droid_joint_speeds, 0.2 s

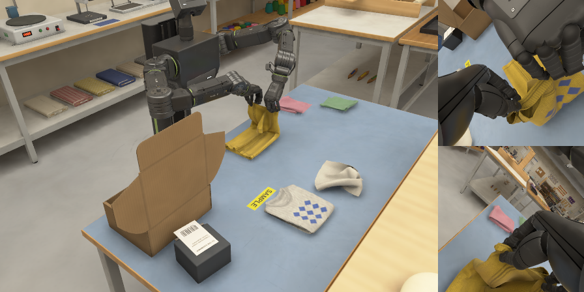R joints 91 45 -88 116 113 -43 -27, 417 3 144, -1 27 -96, 0 96 27, 0, tips 13 28 105, 20 41 105, 2 39 106, -11 38 103, -23 40 92. L joints 110 20 -108 84 124 -62 -35, 516 1 145, 0 23 -97, 0 97 23, 0, tips 14 -36 105, 19 -47 107, 4 -45 106, -11 -38 102, -23 -40 92. Torso joints 616. Base. Camera 1276 -1188 882, -56 63 -55, 76 65 -4

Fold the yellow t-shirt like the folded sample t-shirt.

[-0.19, 0.32, 0.12, 0.08, 0.17, -0.04, -0.38, 1.00, 0.000, 0.000, 0.000, 0.000, 0.000, 0.000, 0.000, 0.000, 0.000, 0.000, 0.000, 0.000, 0.000, 0.000, 0.000, -0.04, -0.30, 0.01, -0.20, -0.05, -0.03, 0.08, 1.00, 0.000, 0.000, 0.000, 0.000, 0.000, 0.000, 0.000, 0.000, 0.000, 0.000, 0.000, 0.000, 0.000, 0.000, 0.000, -0.003, 0.000, 0.000, 0.00]
